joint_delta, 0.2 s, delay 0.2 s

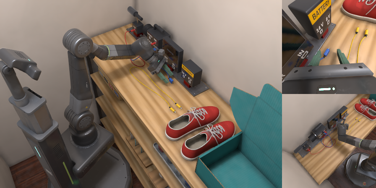R joints 12 19 99 -52 56 95, 479 -282 39, 12 -69 -71, -98 -18 1, 54. Torso joints 249. Camera -485 -848 1110, 54 42 -73, 59 -81 -3

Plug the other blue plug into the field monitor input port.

R491536447509567418463
